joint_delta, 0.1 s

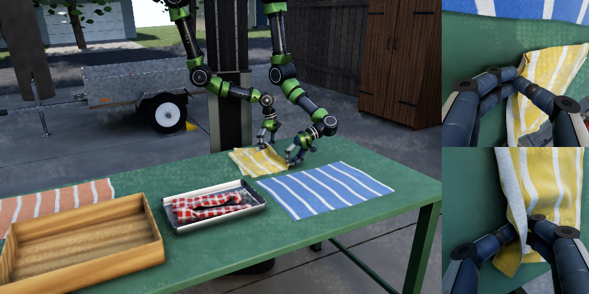R joints -85 7 67 -10 -59 146, 201 157 22, 49 -34 -80, 32 -79 53, 0, tips 0 -5 142, 12 7 145, -12 7 145. L joints 36 3 60 64 -100 66, 389 245 25, 3 -55 -84, 32 -79 53, 0, tips 0 5 143, 12 -6 145, -12 -6 145. Torso joints 797. Base. Camera 1731 -36 673, -92 -1 -39, 1 100 -5

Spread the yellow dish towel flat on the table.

R499500503500497500500t500507497i500492497m500492497 Lt500494497i500506497m500506497 B500500500
